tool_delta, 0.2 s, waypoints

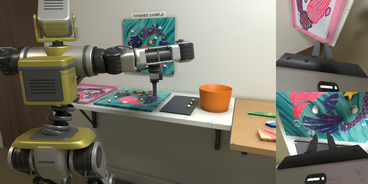R 86 354 1255, 2 100 0, 6 0 100, 30. L -570 284 1363, 24 82 52, -34 57 -75, 14. Base. Camera 416, -1 27 96, 100 2 0

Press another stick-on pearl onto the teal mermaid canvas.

R448502502500498500500 L500500500 B500500500
